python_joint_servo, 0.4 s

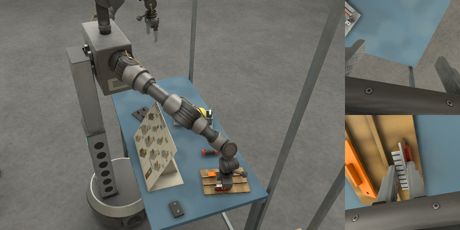R joints 66 66 -121 41 -39 37 -76, 377 -742 893, 8 13 -99, -36 -92 -15, 16. L joints 135 24 -96 130 -71 40 -160, 361 140 1333, 0 0 -100, 0 100 0, 110. Torso joints 901. Base. Camera -248 -1452 2124, 33 69 -64, 91 -42 0
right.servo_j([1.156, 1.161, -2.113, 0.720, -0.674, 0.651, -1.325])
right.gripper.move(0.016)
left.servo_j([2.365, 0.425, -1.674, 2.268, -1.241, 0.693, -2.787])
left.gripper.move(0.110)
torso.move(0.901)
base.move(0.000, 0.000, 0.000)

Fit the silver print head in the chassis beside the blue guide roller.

right.servo_j([1.324, 1.273, -2.081, 0.977, -0.825, 0.465, -1.286])
right.gripper.move(0.006)
left.servo_j([2.366, 0.428, -1.673, 2.272, -1.240, 0.693, -2.785])
